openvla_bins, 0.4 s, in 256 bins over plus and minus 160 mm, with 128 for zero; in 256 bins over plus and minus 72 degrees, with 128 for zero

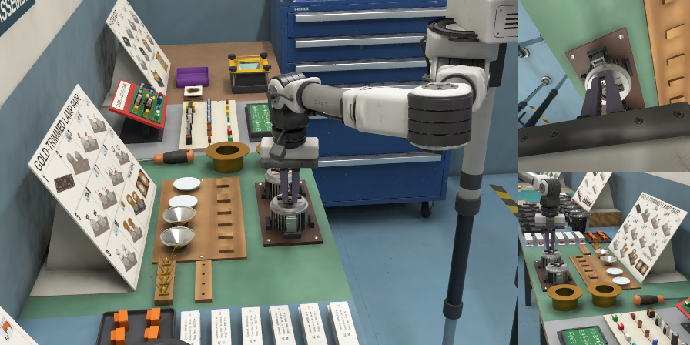R 63 48 1408, 3 90 44, -100 -1 8, 8. Base. Camera 741, -2 -90 -43

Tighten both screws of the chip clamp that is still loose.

128 128 128 130 209 167 0 128 128 128
